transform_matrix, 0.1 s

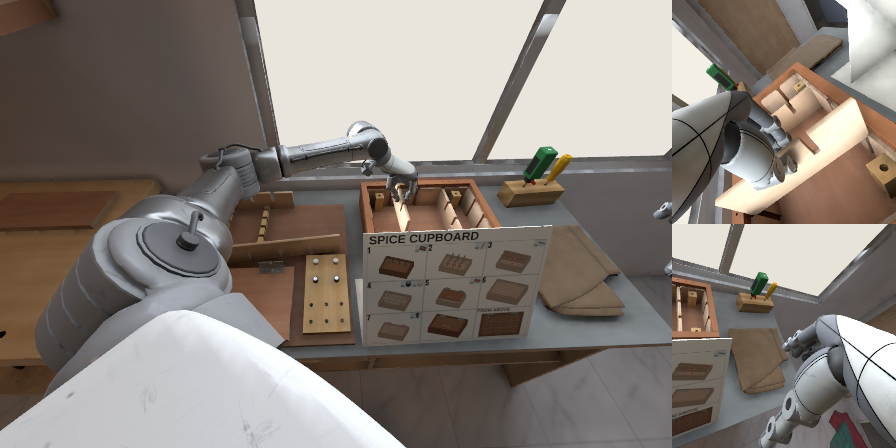R 604 -153 407, 0 0 -100, 100 0 0, 104, tips 9 -10 133, 25 112 135, 7 113 135, -11 113 131. L 702 297 144, 6 -9 -99, -61 78 -11, 2, tips 17 -41 133, 25 -60 135, 7 -58 135, -12 -46 60. Base. Head 41 48. Camera 116 53 701, 50 44 -75, 65 -76 0
right matrix: 0.000 1.000 -0.002 0.604 1.000 0.000 -0.002 -0.153 -0.002 -0.002 -1.000 0.407; gripper: 0.104; thumb: 0.009 -0.010 0.133; index: 0.025 0.112 0.135; middle: 0.007 0.113 0.135; ring: -0.011 0.113 0.131
left matrix: -0.786 -0.615 0.059 0.702 -0.618 0.781 -0.089 0.297 0.008 -0.106 -0.994 0.144; gripper: 0.002; thumb: 0.017 -0.041 0.133; index: 0.025 -0.060 0.135; middle: 0.007 -0.058 0.135; ring: -0.012 -0.046 0.060
base: 0.000 0.000 0.000
head: 0.714 0.839

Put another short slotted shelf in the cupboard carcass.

right matrix: 0.000 1.000 -0.001 0.604 1.000 0.000 -0.001 -0.153 -0.001 -0.001 -1.000 0.407
left matrix: -0.786 -0.615 0.062 0.703 -0.618 0.781 -0.086 0.297 0.005 -0.106 -0.994 0.143; gripper: 0.000; thumb: 0.020 -0.089 0.102; index: 0.020 -0.034 0.121; middle: 0.004 -0.034 0.119
